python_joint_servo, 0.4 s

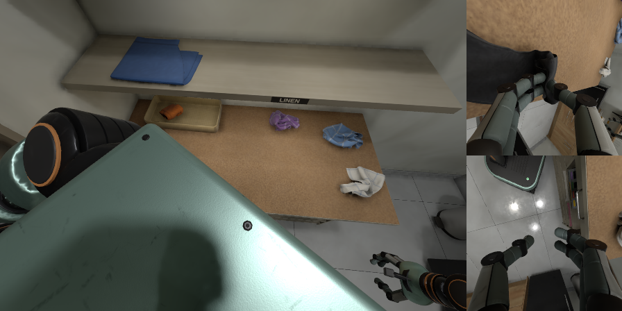R joints -18 45 121 47 -91 -3, 340 -343 988, 4 10 -99, 91 41 7, 32, tips 0 -25 145, 12 24 147, -12 24 146. L joints -56 38 104 99 -19 90, 204 308 861, 52 -42 -74, 57 -47 67, 1, tips 0 12 145, 12 -6 146, -12 -6 146. Torso joints 891. Base. Head 40 62. Camera 100 41 1633, 36 30 -88, 64 -77 0
right.servo_j([-0.308, 0.780, 2.116, 0.819, -1.592, -0.044])
right.gripper.move(0.032)
right.move_thumb(0.000, -0.025, 0.145)
right.move_index(0.012, 0.024, 0.147)
right.move_middle(-0.012, 0.024, 0.146)
left.servo_j([-0.982, 0.670, 1.816, 1.727, -0.330, 1.574])
left.gripper.move(0.001)
left.move_thumb(0.000, 0.012, 0.145)
left.move_index(0.012, -0.006, 0.146)
left.move_middle(-0.012, -0.006, 0.146)
torso.move(0.891)
base.move(0.000, 0.000, 0.000)
head.move(0.697, 1.080)

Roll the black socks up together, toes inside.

right.move_middle(-0.012, 0.025, 0.147)
left.servo_j([-0.974, 0.671, 1.758, 1.976, -0.372, 1.318])
left.gripper.move(0.000)
left.move_thumb(0.000, -0.013, 0.132)
left.move_index(0.012, 0.013, 0.136)
left.move_middle(-0.012, 0.014, 0.136)
